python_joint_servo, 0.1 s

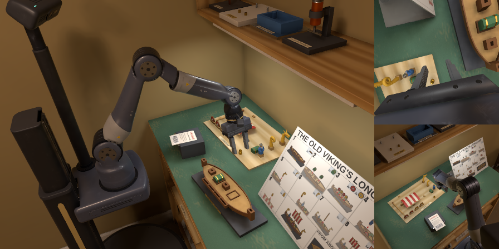R joints 10 40 78 -18 59 83, 552 -151 104, 2 -28 -96, -99 -10 1, 47. Torso joints 499. Base. Camera 97 -1007 891, 23 80 -56, 93 -35 -12
arm.servo_j([0.181, 0.697, 1.358, -0.320, 1.035, 1.445])
arm.gripper.move(0.047)
torso.move(0.499)
base.move(0.000, 0.000, 0.000)

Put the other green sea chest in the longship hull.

arm.servo_j([0.123, 0.807, 1.169, -0.296, 1.133, 1.485])
